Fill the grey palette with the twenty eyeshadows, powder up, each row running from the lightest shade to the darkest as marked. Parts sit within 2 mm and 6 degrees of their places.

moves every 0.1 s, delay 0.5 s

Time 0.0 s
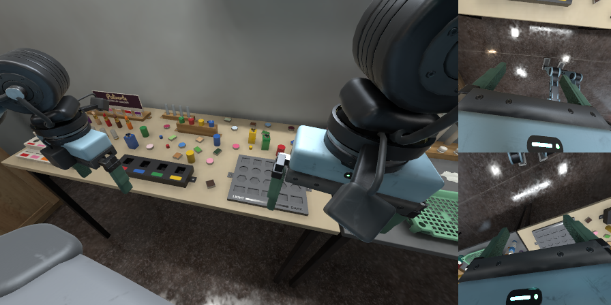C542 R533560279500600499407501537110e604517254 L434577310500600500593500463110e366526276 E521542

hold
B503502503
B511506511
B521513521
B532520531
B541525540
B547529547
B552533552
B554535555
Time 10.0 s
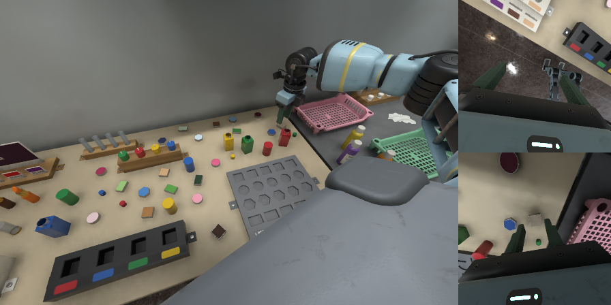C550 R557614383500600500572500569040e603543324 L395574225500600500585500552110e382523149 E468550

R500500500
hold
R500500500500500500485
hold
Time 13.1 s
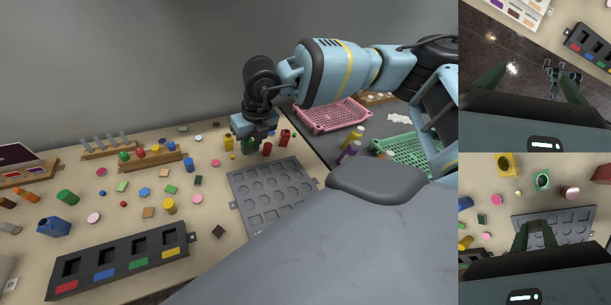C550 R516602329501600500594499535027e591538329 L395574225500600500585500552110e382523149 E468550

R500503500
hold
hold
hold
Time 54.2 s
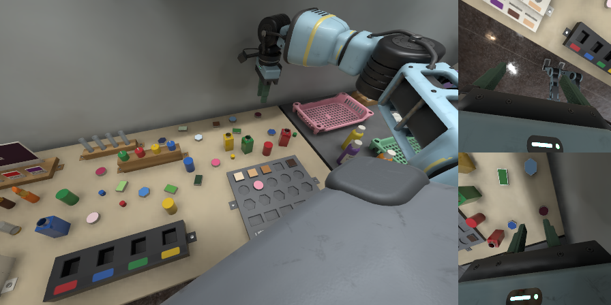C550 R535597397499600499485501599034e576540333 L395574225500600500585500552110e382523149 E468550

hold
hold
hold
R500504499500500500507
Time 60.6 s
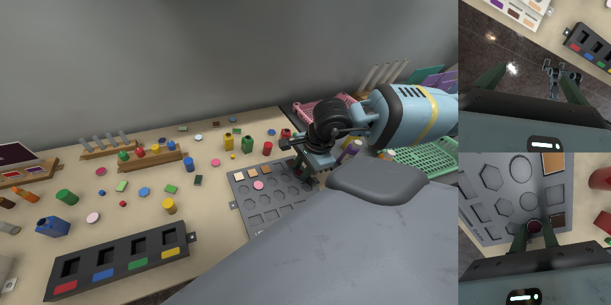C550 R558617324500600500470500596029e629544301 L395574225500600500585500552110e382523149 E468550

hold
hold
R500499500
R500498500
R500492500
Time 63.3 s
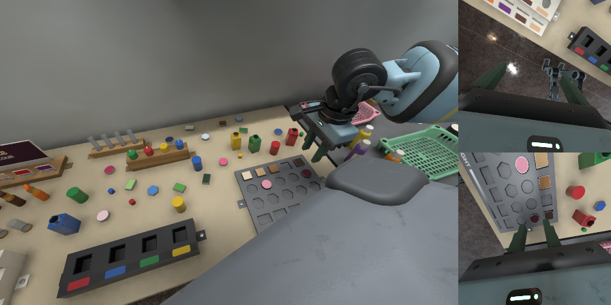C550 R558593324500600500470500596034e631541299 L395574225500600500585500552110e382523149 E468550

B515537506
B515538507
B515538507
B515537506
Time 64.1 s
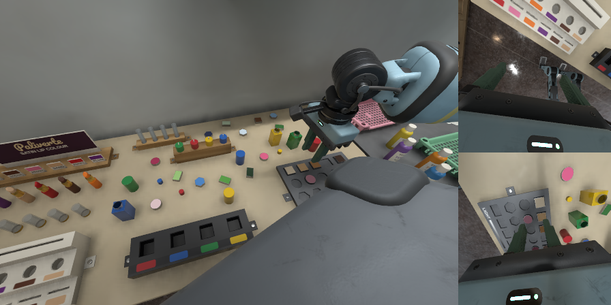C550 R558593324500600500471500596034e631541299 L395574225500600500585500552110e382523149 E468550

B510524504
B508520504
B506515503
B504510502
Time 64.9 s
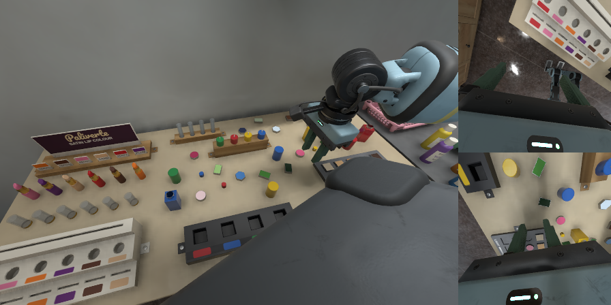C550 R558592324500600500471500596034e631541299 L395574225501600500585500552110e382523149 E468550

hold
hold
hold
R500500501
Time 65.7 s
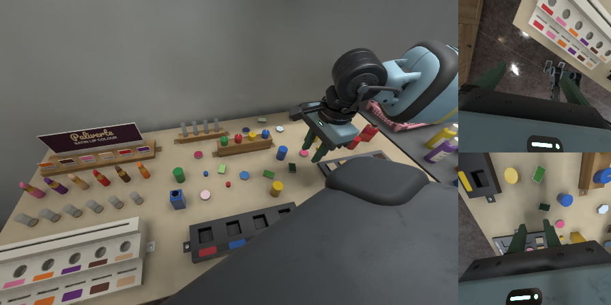C550 R558593324500600500471500596034e631541299 L395574225500600500585500552110e382523149 E468550

R508501544500504500500
R509500549500504500500
R509500550500505500500
R509500551501505500500
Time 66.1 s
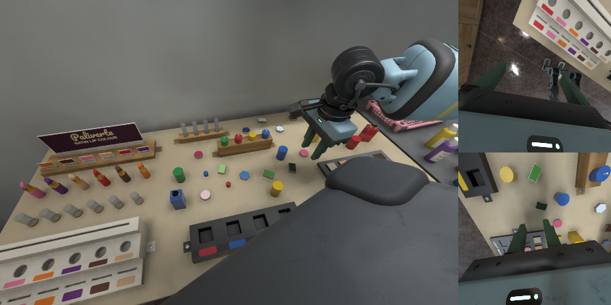C550 R559593329500600500472500596034e630541300 L395574225500600500585500552110e382523149 E468550

R509501551501505500500
R509501551501505500500
R509501551500505500500
R509500551500505500500e476496521
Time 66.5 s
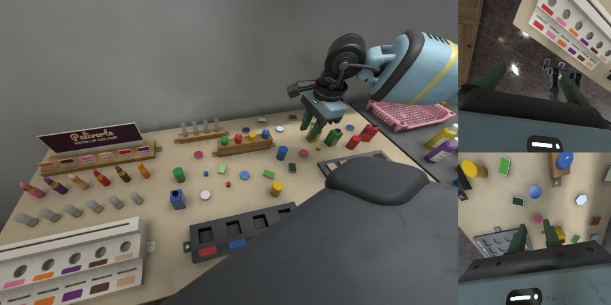C550 R563593349500600499479501598034e626541305 L395574225500600500585500552110e382523149 E468550

R509501551501504500500
R509504547501503499500
R507511541501502499500
R505521530501501500500
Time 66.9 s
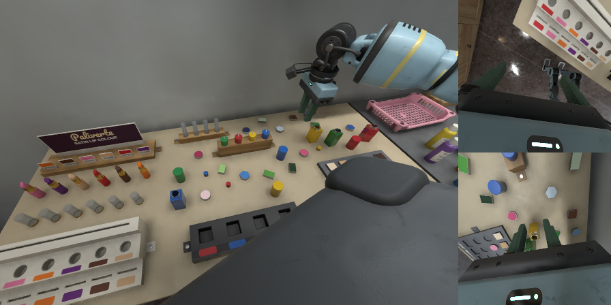C550 R567594371500600499486501599034e618541313 L395574225500600500585500552110e382523149 E468550

R503531519501501500500
R501532509
R500526503
R500516500
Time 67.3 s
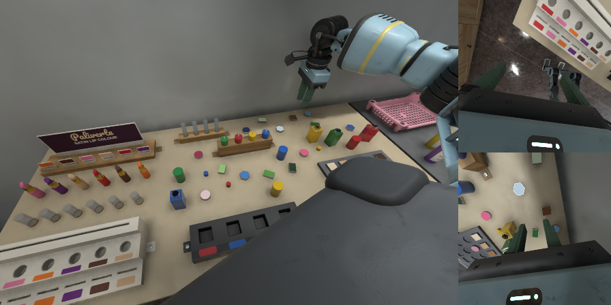C550 R571596390500600499491501600034e606540322 L395574225500600500585500552110e382523149 E468550

R500507500
R500502500
hold
hold
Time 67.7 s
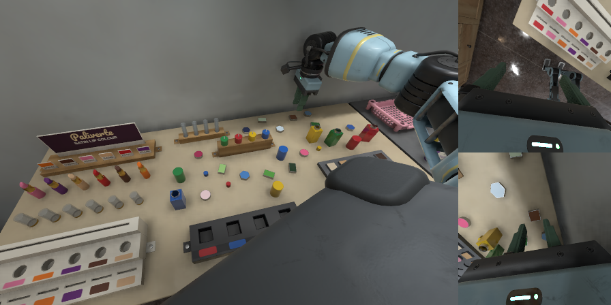C550 R572608395500600499491501600034e601545325 L395574225500600500585500552110e382523149 E468550

hold
R500506500500500500506
R500512500
R499517500
R499518500
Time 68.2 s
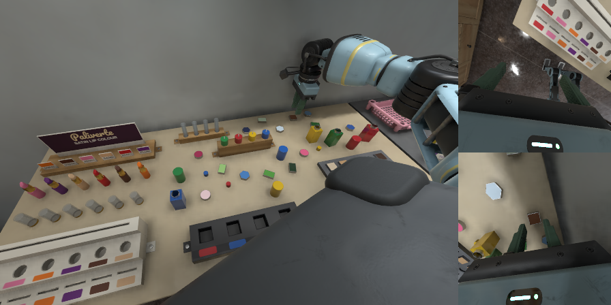C550 R572610395500600500491500600034e601545325 L395574225500600500585500552110e382523149 E468550

R500515500
R500510500
R500505500
hold
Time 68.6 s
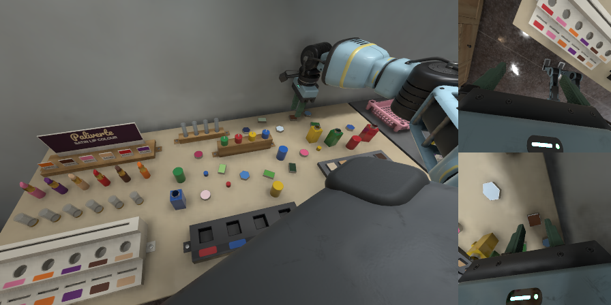C550 R572614395500600500492500600040e600547325 L395574225500600500585500552110e382523149 E468550

hold
R500500500500500500485
hold
hold
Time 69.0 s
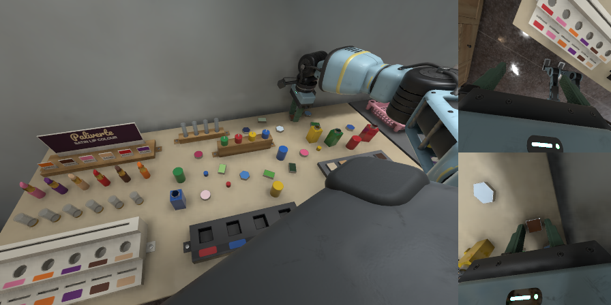C550 R572619395500600500491500600040e600549325 L395574225500600500585500552110e382523149 E468550

hold
hold
R500499500
R500496500
R500487500
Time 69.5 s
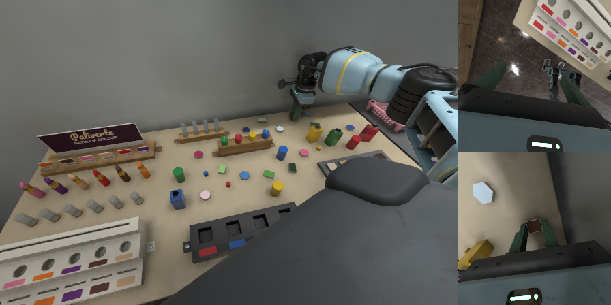C550 R572619395500600500491500600027e600549325 L395574225500600500585500552110e382523149 E468550

R500476500
R500463499
R502455497
R508458492
R513467485e520486489
R522479474500499500500
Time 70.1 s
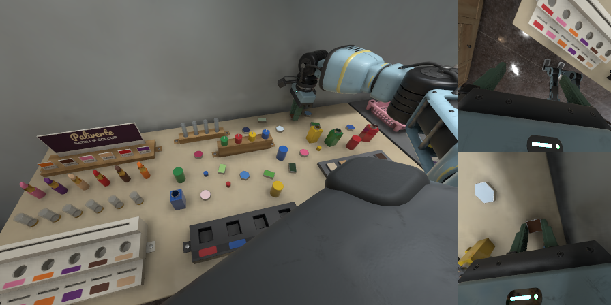C550 R572615395500600500491500600027e601547325 L395574225500600500585500552110e382523149 E468550

R529490466500498500500
R534497461500498500500
R535499459499497500500
R536500459499497500500
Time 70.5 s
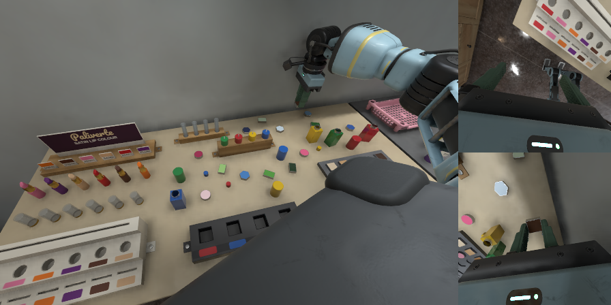C550 R574598393500600500492500600027e607541322 L395574225500600500585500552110e382523149 E468550

R536500459500497500500
R536500458500497500500
R535500459499497500500e527504456
R535501460499498500500e523505456
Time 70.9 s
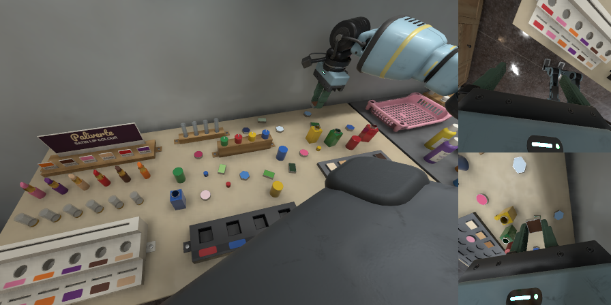C550 R586594378500600501489499599027e624541307 L395574225500600500585500552110e382523149 E468550

R534504461499498500500e519504456
R531510464500497500500e516503456
R527519468500497500500e511504463
R520527477499497500500
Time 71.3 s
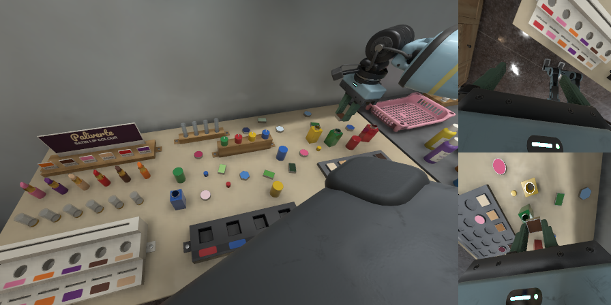C550 R601594360500600501484499599027e637541288 L395574225500600500585500552110e382523149 E468550

R514532485
R508528491500499500500
R504520495
R502512499
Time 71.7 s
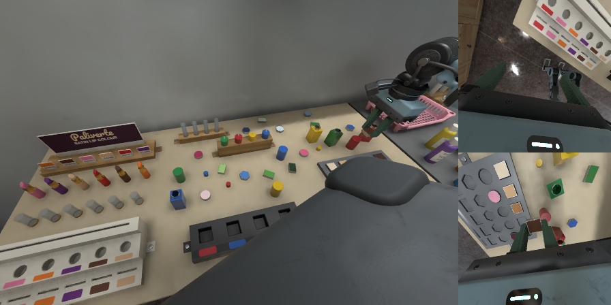C550 R615597344500600501480499598027e644543270 L395574225500600500585500552110e382523149 E468550

R501506500
R500503500
hold
hold
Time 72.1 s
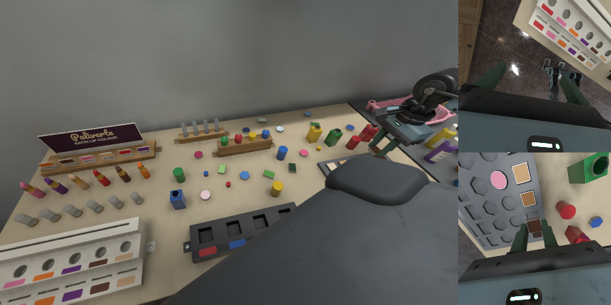C550 R621609337500600500478500598027e645543265 L395574225500600500585500552110e382523149 E468550

hold
R499505501e500504501
R499510501
R499512500
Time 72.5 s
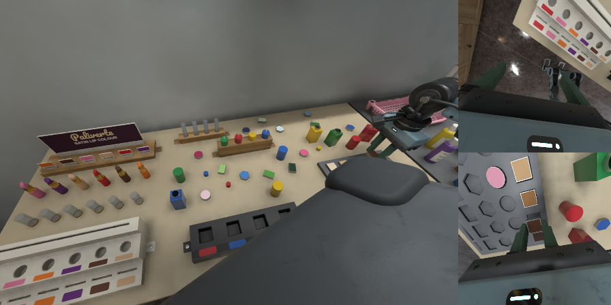C550 R621611337500600500478500598027e645543265 L395574225500600500585500552110e382523149 E468550

R500512499
R500508500
R500505500
hold
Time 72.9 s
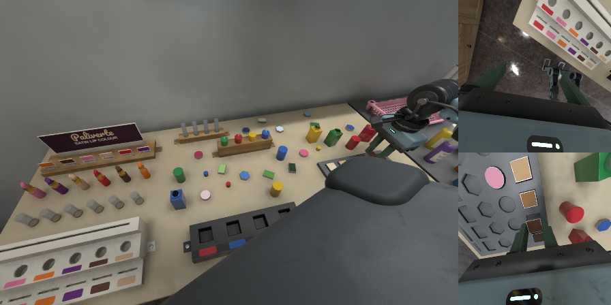C550 R620614338500600500478500598027e645544266 L395574225500600500585500552110e382523149 E468550

hold
hold
R499500501500500500505
hold
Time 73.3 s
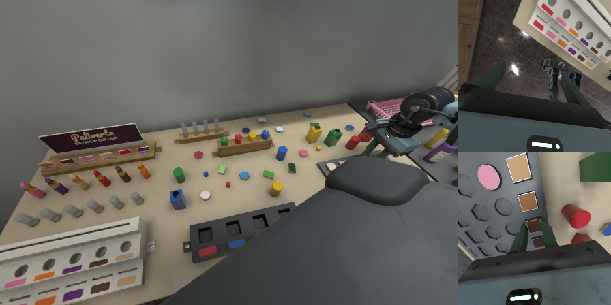C550 R621617337500600500478500598027e645544266 L395574225500600500585500552110e382523149 E468550

R500500500
hold
R500499500
R500498500
R499492500
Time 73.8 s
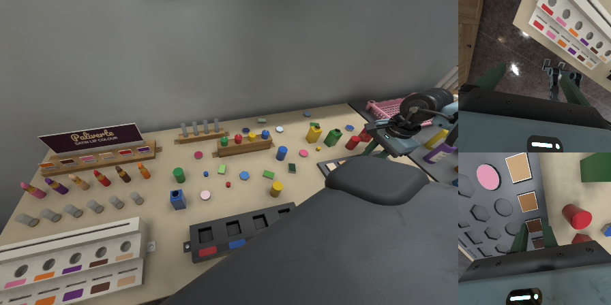C550 R620618338500600500478500598032e645544267 L395574225500600500585500552110e382523149 E468550

R497483500500499500500
R491473501500497500500e500502499
R482464503500495500500
R472463504500493500500
R464470506499491499500
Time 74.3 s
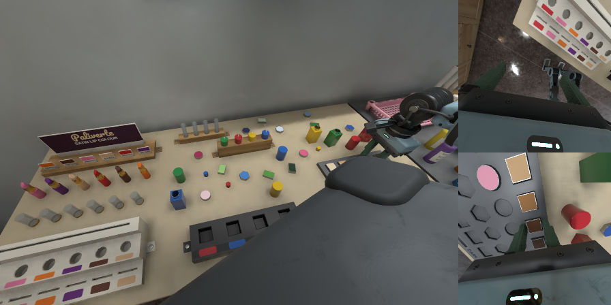C550 R620617337500600500478500598032e645544266 L395574225500600500585500552110e382523149 E468550

R456481507499490500500
R450491508500490500500
R449502508500490500500
R449511509500490500500
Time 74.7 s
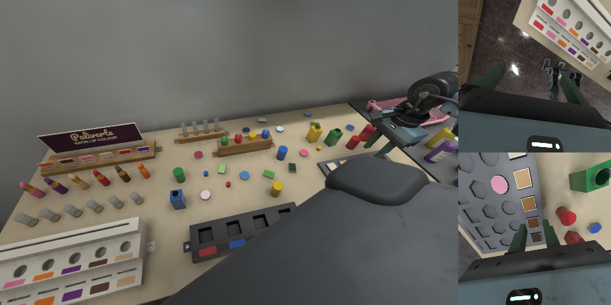C550 R615603338500600501473499596032e644543268 L395574225500600500585500552110e382523149 E468550

R451518509500491500500
R454522508500491500500
R463523506500492501500
R474520504500495501500
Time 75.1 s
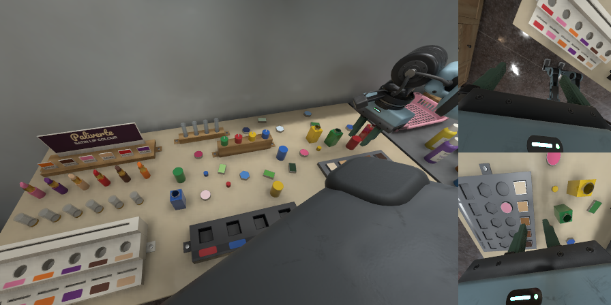C550 R595597342500600500459500591032e640541282 L395574225500600500585500552110e382523149 E468550

R485514503500497500500
R493507501
R498503500
R500501500
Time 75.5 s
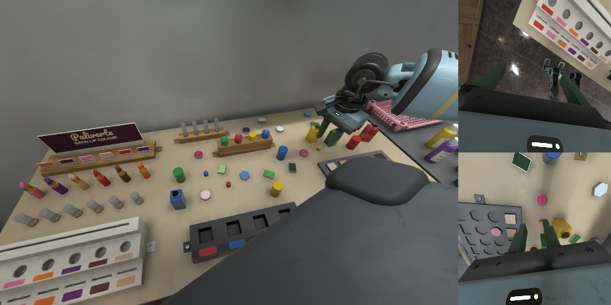C550 R575605345501600500447501585032e632542297 L395574225500600500585500552110e382523149 E468550

hold
hold
hold
R500503500500500500510
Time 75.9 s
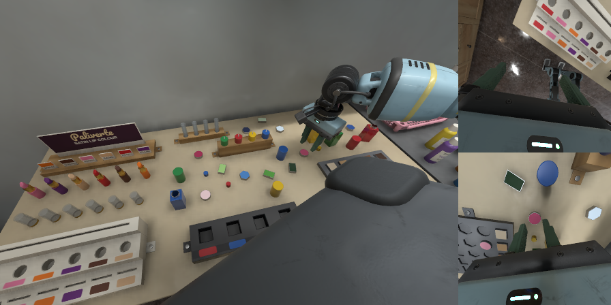C550 R569610346501600500443501582032e630542301 L395574225500600500585500552110e382523149 E468550

R501508501
R501512501
R500514501
R500514500
R500512500
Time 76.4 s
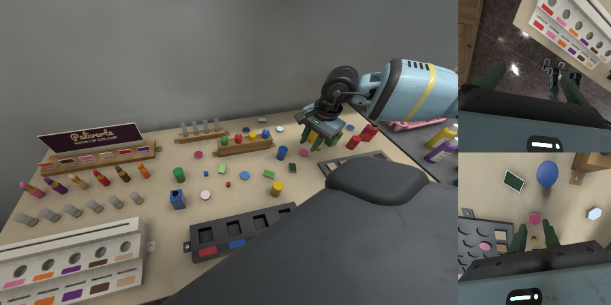C550 R569611347500600500443500582038e630543301 L395574225500600500585500552110e382523149 E468550

R500509500
R500506500
R500503500
hold
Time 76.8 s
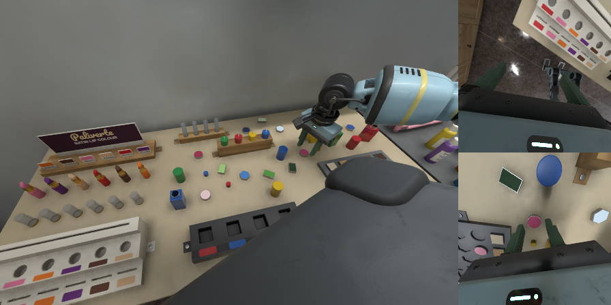C550 R570616347501600500443501582042e629543301 L395574225500600500585500552110e382523149 E468550

hold
R500500500500500500484
hold
hold
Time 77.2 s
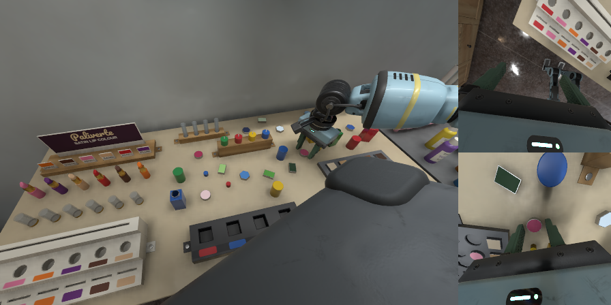C550 R570619347501600500443501582042e629544302 L395574225500600500585500552110e382523149 E468550

hold
hold
R500499500
R500496500
R502489499500501501500
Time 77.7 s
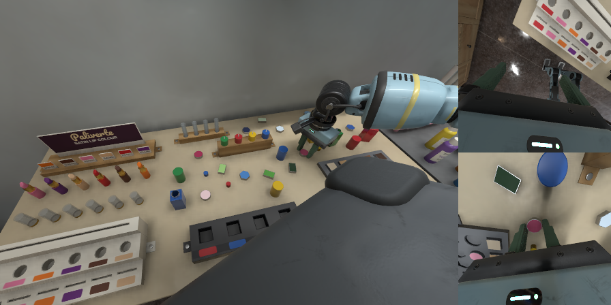C550 R570619347501600500443501582029e629544302 L395574225500600500585500552110e382523149 E468550

R505481497500502501500
R514476492500504500500
R523476487500506499500
R533482483500508500500e521500465 Le500500501
R540489479500510500500
R542495477500511500500
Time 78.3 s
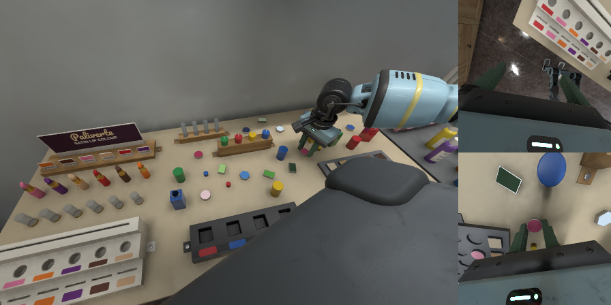C550 R570616346500600500444500583029e630543300 L395574225500600500585500552110e382523149 E468550

R544498476499511500500
R544501477499511500500e514500455
R543504478500510500500e511501455
R538506480500509500500e508501459
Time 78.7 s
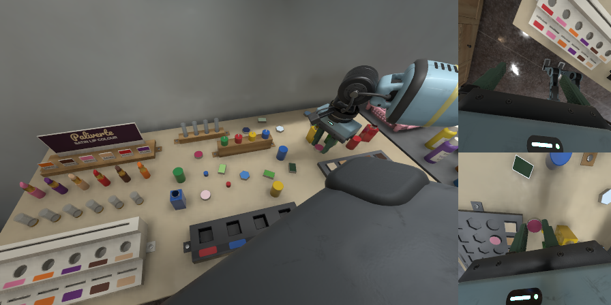C550 R581607340500600500453500588029e639542286 L395574225500600500585500552110e382523149 E468550

R531507483500508499500
R520508489500505499500
R510508495500502500500
R504506499500501500500
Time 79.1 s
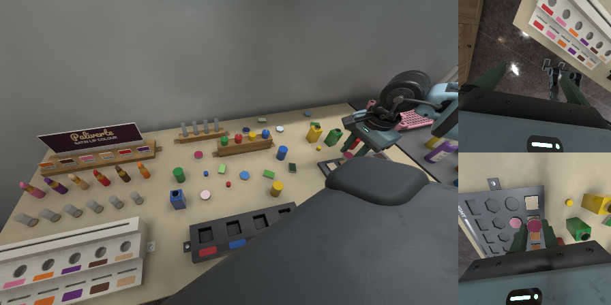C550 R600607330500600500468500595029e645542266 L395574225500600500585500552110e382523149 E468550

R502504500
R500503500
hold
hold
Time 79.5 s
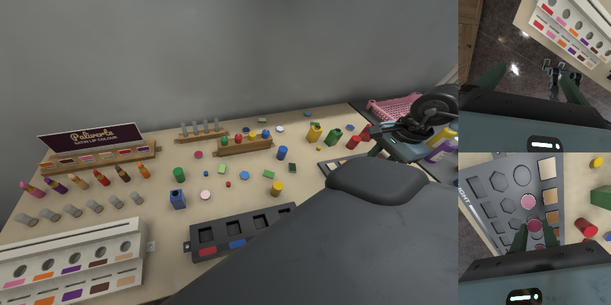C550 R611609324500600500477500597029e646541256 L395574225500600500585500552110e382523149 E468550

hold
R500505500
R500510500
R500513500
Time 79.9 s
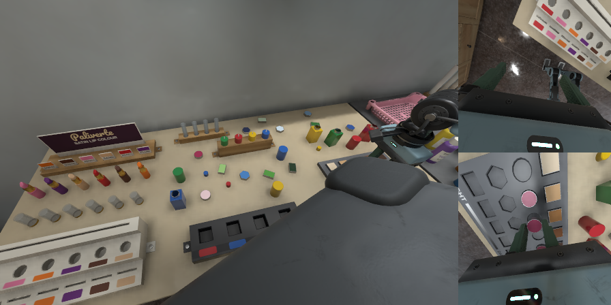C550 R612611324500600500478500597029e646541256 L395574225500600500585500552110e382523149 E468550

R500512500e499504504
R500508500
R500505500
R500503500
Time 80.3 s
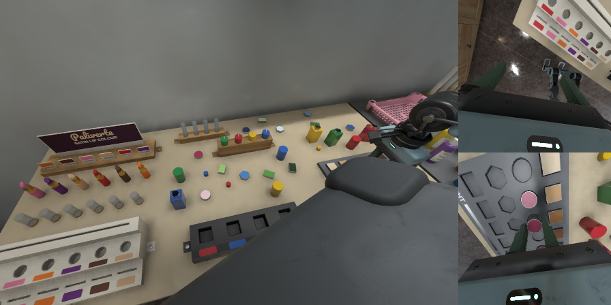C550 R612613323500600500478500597029e646541256 L395574225500600500585500552110e382523149 E468550

hold
hold
R500501500500500500510
R500501500500500500505
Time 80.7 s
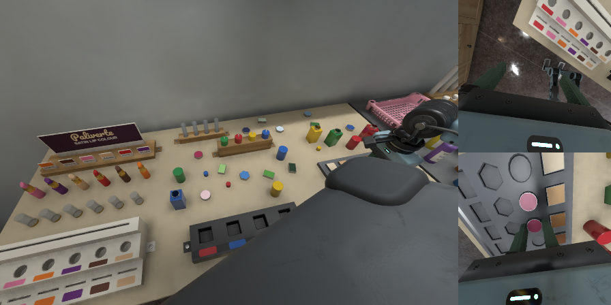C550 R612617324500600500478500597029e646542257 L395574225500600500585500552110e382523149 E468550

hold
hold
R500499500
R500498500
R498493500
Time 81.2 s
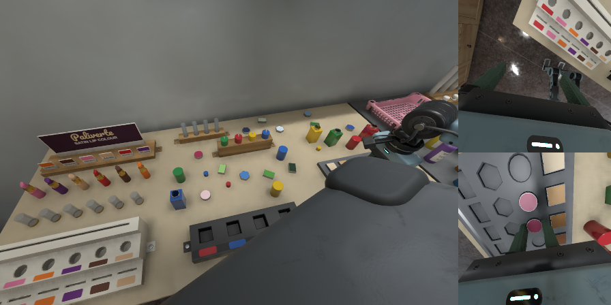C550 R612617323500600500478500597038e646542257 L395574225500600500585500552110e382523149 E468550

R495486501499502500500
R485481502499504500500
R473479504500508500500e498501515
R462480506500511500500e496504525
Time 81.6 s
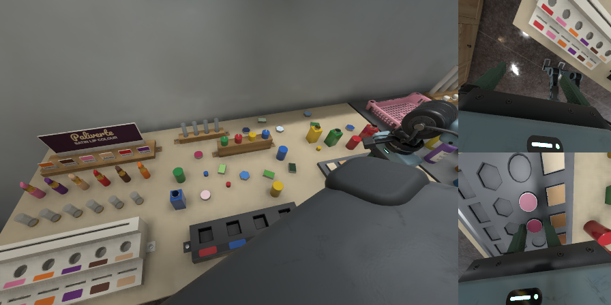C550 R612617324500600500478500597034e646542257 L395574225500600500585500552110e382523149 E468550

R453483507500513500500e494503534
R448485507500514500500e491501541
R447487507499515501500e487500545
R447487508499515501500e483499548
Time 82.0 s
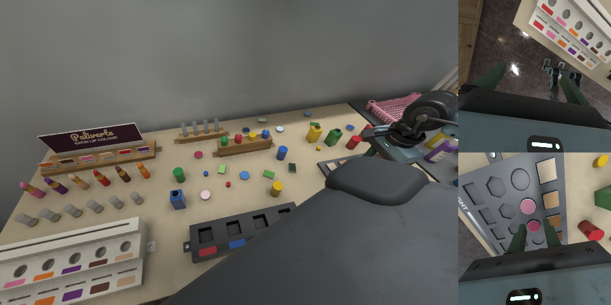C550 R606610325500600500484500599034e646542260 L395574225500600500585500552110e382523149 E468550

R447487508500515500500
R447488508500516500500
R447490508500516501500
R447493508500515501500
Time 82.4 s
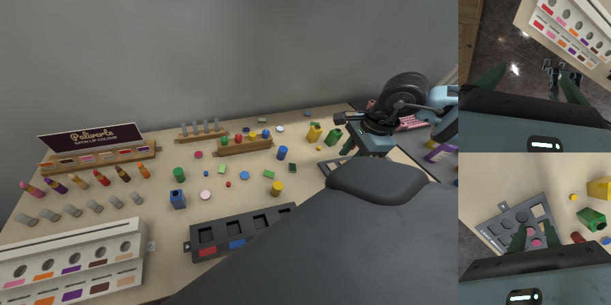C550 R584603328500600500504500600034e642542277 L395574225500600500585500552110e382523149 E468550

R446495508500515500500
R446497508499515500500
R445498508499515501500e455495538
R446499508500515501500e454494533
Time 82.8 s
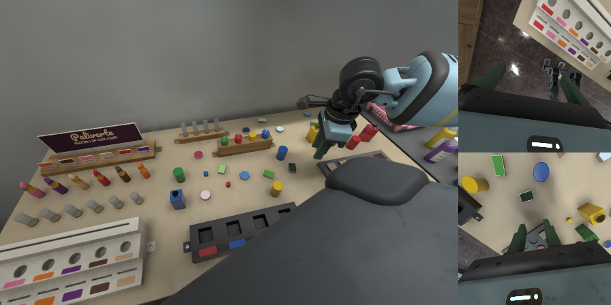C550 R561598332500600500527500596034e631541299 L395574225500600500585500552110e382523149 E468550

R446498509501515500500e450495530
R446499508500516500500
R446499508500515501500
R446500508500515501500
